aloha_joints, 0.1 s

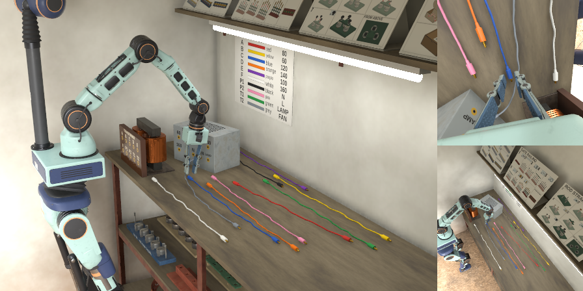R joints 9 43 9 100 -3 44 -90, 503 7 51, -12 8 -99, -99 -1 12, 24. Torso joints 422. Base. Camera -508 -2234 966, 43 85 -31, 89 -46 -1
[0.153, 0.755, 0.164, 1.749, -0.054, 0.770, -1.563, 0.18, 0.422, 0.000, 0.000, 0.000]

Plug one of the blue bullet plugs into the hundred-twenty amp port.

[0.141, 0.819, 0.144, 1.703, -0.048, 0.787, -1.579, 0.18, 0.423, 0.000, 0.000, 0.000]
